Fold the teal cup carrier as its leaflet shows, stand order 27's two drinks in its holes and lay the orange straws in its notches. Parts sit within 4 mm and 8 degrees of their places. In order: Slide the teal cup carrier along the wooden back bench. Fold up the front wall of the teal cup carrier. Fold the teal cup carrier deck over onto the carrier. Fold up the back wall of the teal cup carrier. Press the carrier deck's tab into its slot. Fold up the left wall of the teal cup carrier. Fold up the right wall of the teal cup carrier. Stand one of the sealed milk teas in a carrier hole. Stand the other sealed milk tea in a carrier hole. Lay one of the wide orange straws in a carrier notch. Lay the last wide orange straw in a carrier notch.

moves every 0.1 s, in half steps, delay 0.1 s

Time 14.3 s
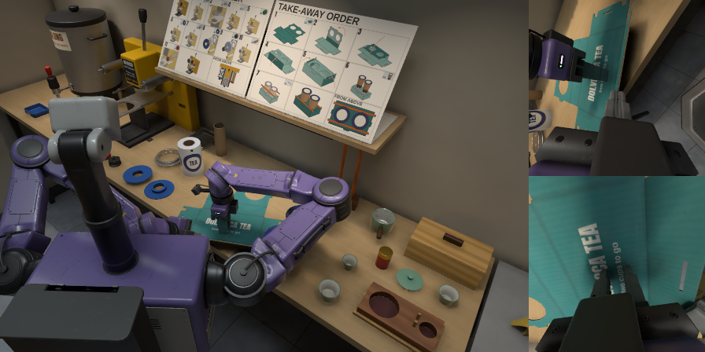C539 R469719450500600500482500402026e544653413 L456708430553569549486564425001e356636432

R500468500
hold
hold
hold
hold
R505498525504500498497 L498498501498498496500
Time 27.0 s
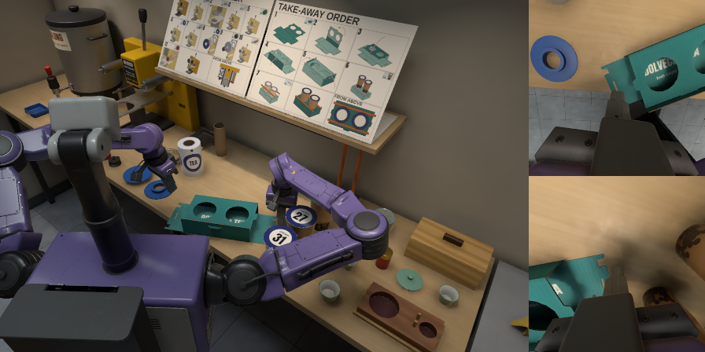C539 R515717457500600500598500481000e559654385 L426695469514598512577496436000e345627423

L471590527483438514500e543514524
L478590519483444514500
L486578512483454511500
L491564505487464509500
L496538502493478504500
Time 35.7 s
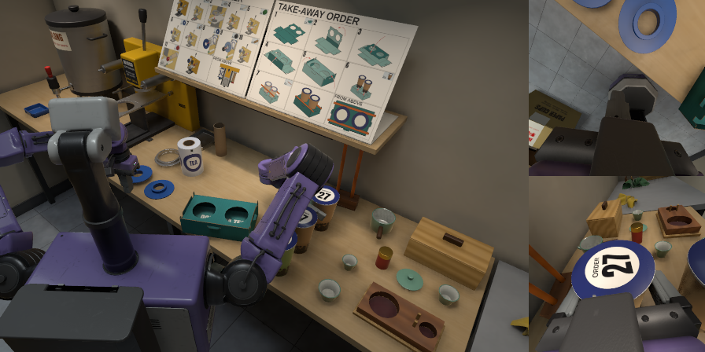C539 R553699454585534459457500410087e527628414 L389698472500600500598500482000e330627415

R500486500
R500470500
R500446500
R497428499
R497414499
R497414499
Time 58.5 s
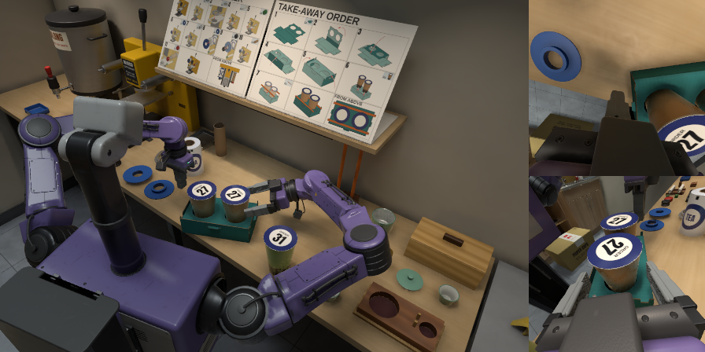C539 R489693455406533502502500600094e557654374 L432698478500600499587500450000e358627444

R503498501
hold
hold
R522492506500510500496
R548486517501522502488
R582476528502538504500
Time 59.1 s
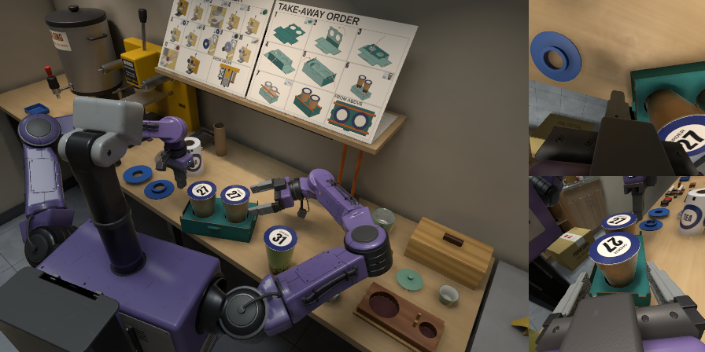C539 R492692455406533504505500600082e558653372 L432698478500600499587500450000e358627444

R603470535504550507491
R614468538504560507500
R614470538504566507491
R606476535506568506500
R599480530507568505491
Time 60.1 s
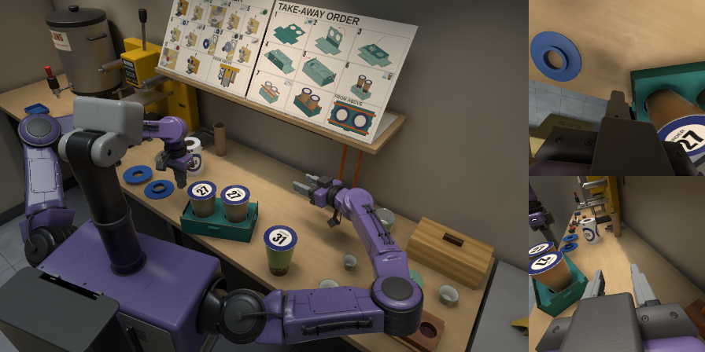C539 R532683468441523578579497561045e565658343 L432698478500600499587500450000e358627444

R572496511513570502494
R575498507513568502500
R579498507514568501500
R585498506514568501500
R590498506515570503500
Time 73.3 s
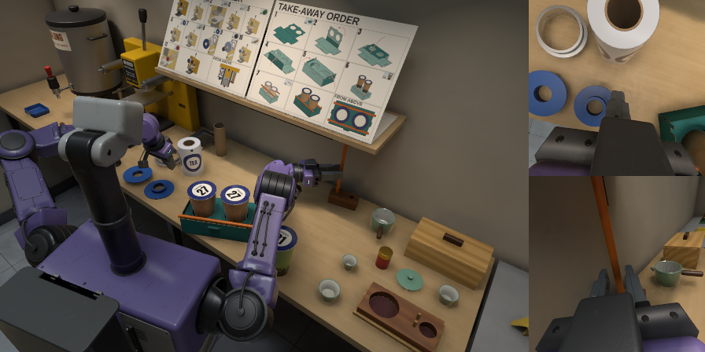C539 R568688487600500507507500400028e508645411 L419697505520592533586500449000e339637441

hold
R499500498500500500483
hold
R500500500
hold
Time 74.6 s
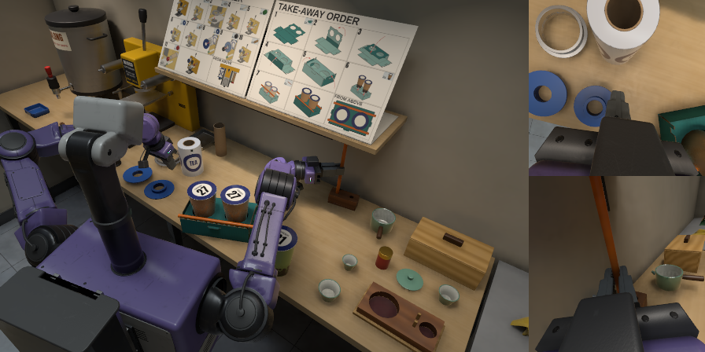C539 R568683487600500507507499400011e508643410 L419697505520593533586500449000e339637441

R491448496502500504500
R478458494503502510500
R448480485505504527500
R416496475507506542500
R390506469509508554500
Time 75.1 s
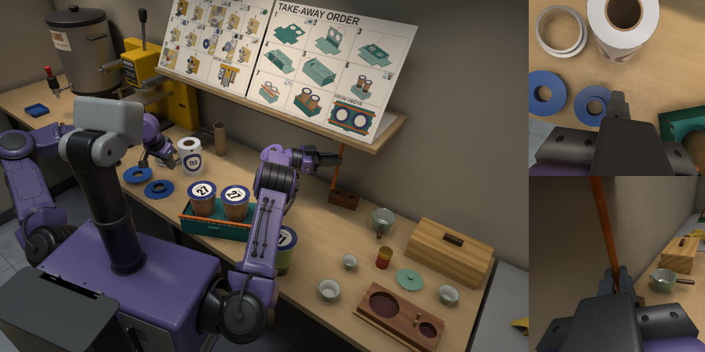C539 R563674485599509506506502400011e507635407 L419697505519593533586500449000e339637441

R378506469510510560500
R374502473510510563500
R370500480510508563500
R367494486508506564500
R366492489508506564500
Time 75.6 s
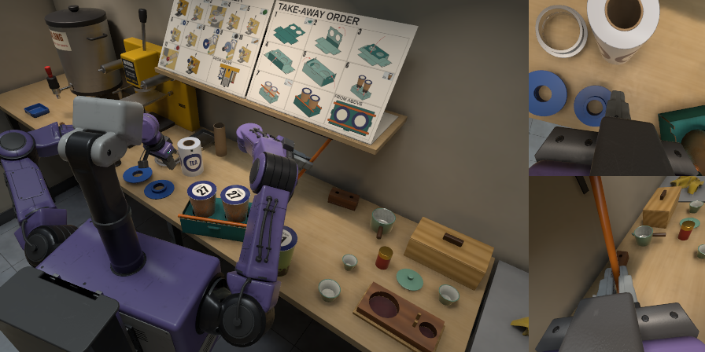C539 R536675480586551503498510400011e506624400 L419697505519593533586500449000e339637441

R365488492506506565500
R363488495503506564500
R362490498502506565500
R360494499501506564500
R360500499499506564500
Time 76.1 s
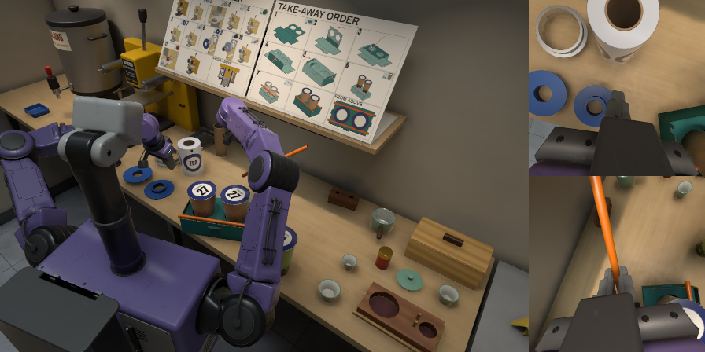C539 R507672478554584502489509401011e506622398 L419697505520592533586500449000e339637441

R359510497498506563500
R364524493495506562500
R371538489493506558500
R394544485493506549500
R419544485493506538500
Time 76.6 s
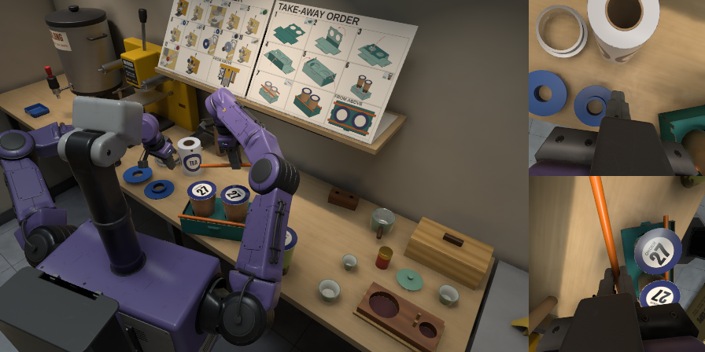C539 R477676476512599498483500402011e507627402 L419697505520592533586500449000e339637441

R453532489496504523500
R478516494497502511500
hold
hold
hold
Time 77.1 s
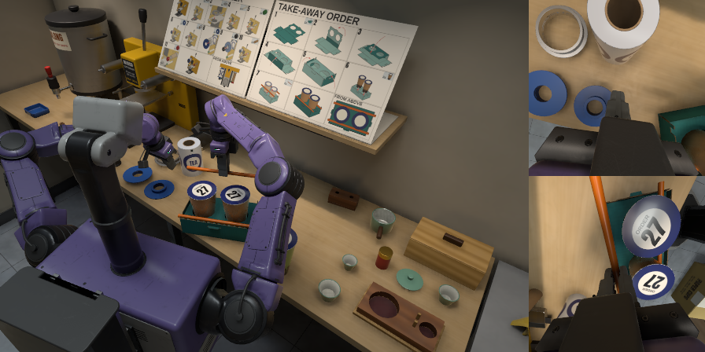C539 R469681474499600495481495402011e510631404 L419697505520592533586500449000e339637441

R500520496498500501500
R499538494494500501500
R498560488490500503500
R498570488488500502500
R496576484488500502500
R496576484488500502500
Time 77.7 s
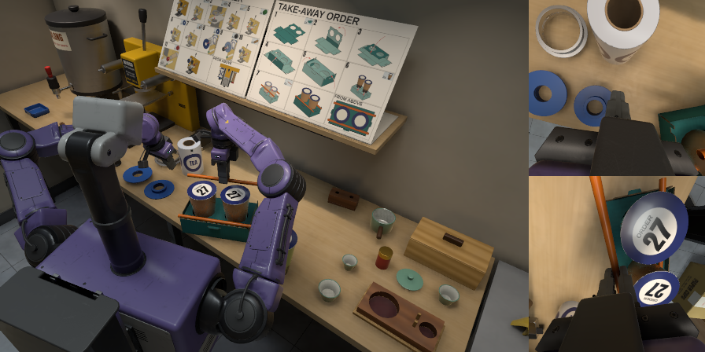C539 R469689473498599490481490402011e512635405 L419697505520592533586500449000e339637441

R496572484488500502500
R498564488490500503500
R497550490494500501500
R499534494
R501518497
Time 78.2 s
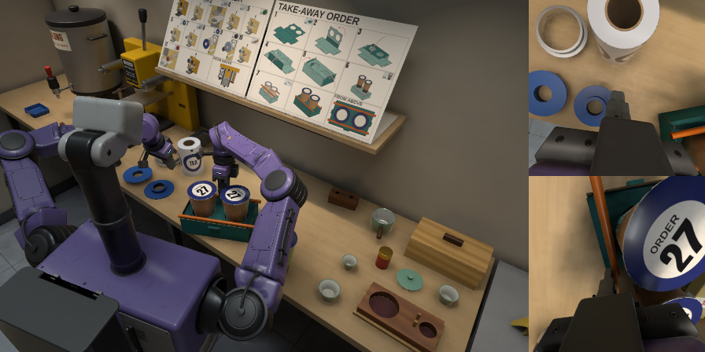C539 R468705470496598481481481404011e513642409 L419697505520593533586500449000e339637441

hold
R500502500
hold
hold
R500498500500500500505
hold
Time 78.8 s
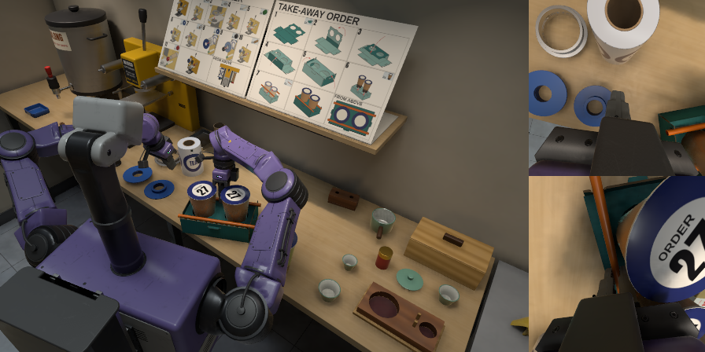C539 R468707470497598481481481404011e514643409 L419697505520592533586500449000e339637441

hold
hold
R501490502
R500470504
R501444511503500501500
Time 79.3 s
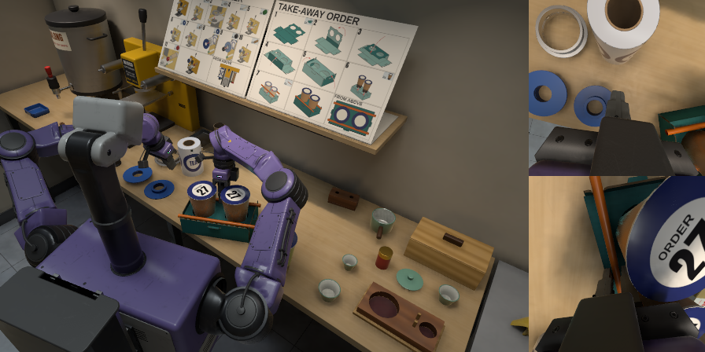C539 R468707470497598481481481404016e513643409 L419697505520593533586500449000e339637441

R502420517508500498500
R507402521516498496500
R511390524522498495500
R534402516524490494500
R568430499523480492500
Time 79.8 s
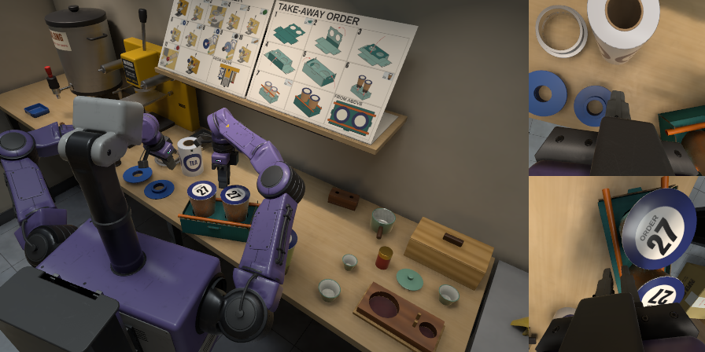C539 R469690473498599489482489402016e511635406 L419697505520593533586500449000e339637441

R601462484521470488500
R617480472518464488500
R621488468517462486500
R620494466516464484500
R618498465515464482500
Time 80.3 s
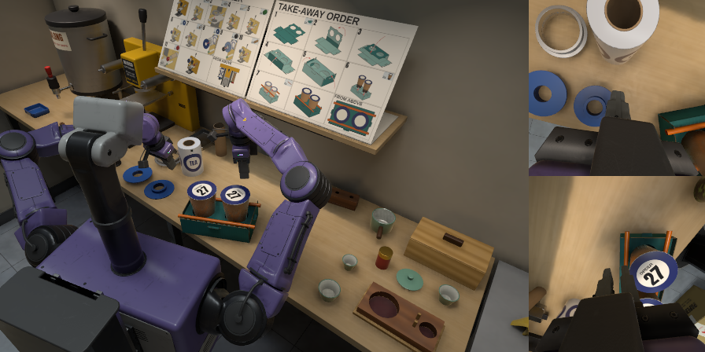C539 R491680470507599507505507400016e530627391 L419697505520593533586500449000e339637441

R619502462513464482500
R618504461513464482506
R616506457512464480500
R615508455511466478534
R613508452508466477500
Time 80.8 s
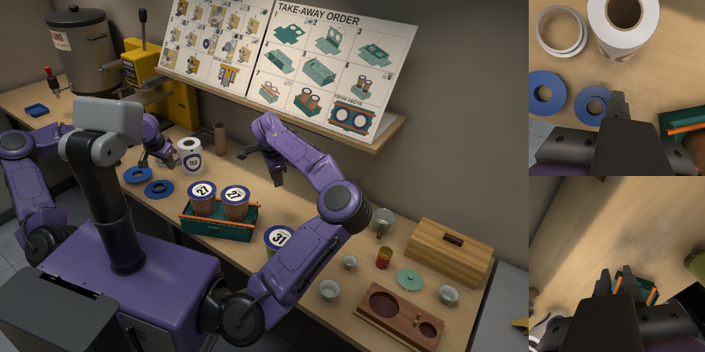C539 R514680463515597520530515406022e543627377 L419697505520593533586500449000e339637441

R600506454507468480518
R584504458507470483500
R559504470504478486500
R533502484
hold
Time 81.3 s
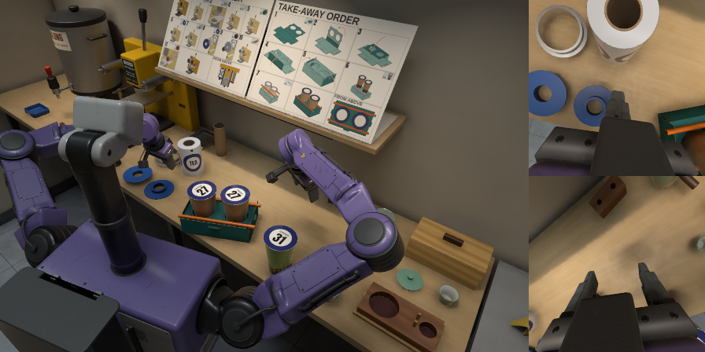C539 R535681454522592531554515417070e554632359 L419697505520592533586500449000e339637441

hold
hold
hold
L499500498500500500540
L500500500500500500540
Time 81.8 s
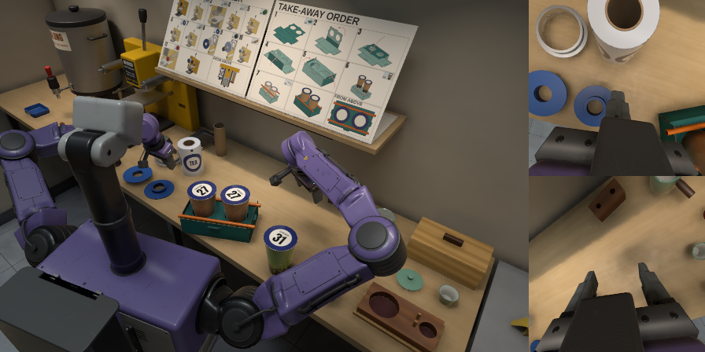C539 R536682453524592531555514418070e554632358 L419697505520592533586500449000e339637441

L500500500500498500540
L500500500500500500530
hold
L500500500500500500500
hold
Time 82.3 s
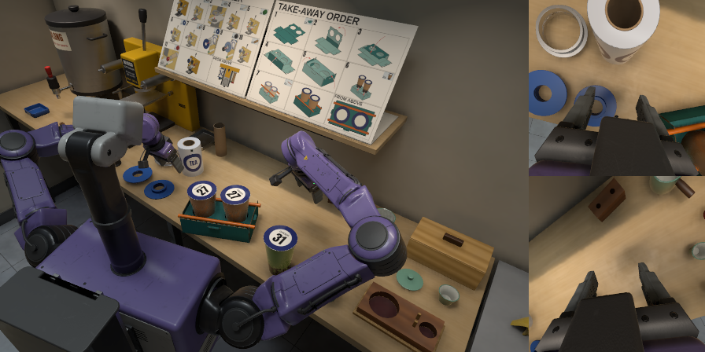C539 R536682453524592531555514418070e554632358 L419697505519592533586500449070e339637441

hold
hold
hold
hold
hold
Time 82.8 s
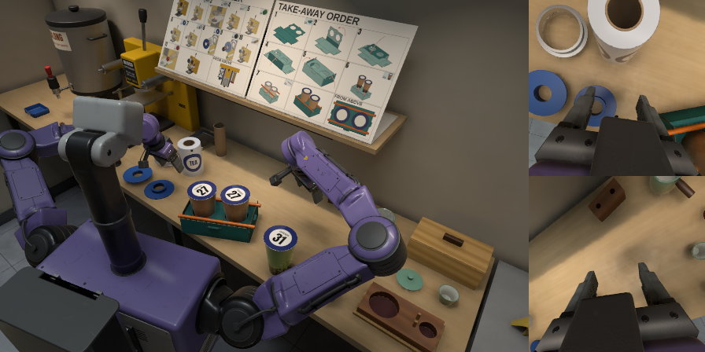C539 R536682453524592531555514418070e554632358 L419697505519592533586500450070e339637441

hold
hold
hold
hold
hold
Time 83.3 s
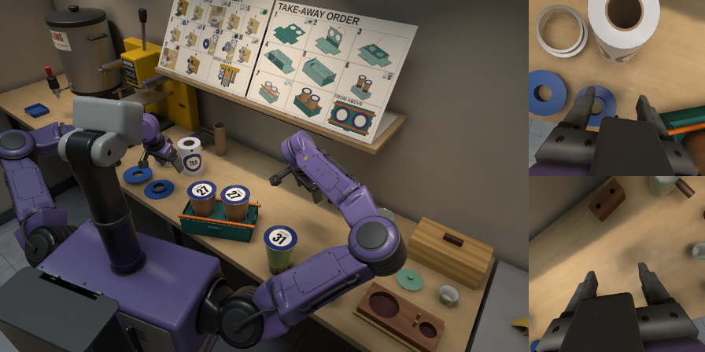C539 R536682453524592531555514418070e554632358 L419697505519592533586500450070e339637441

done
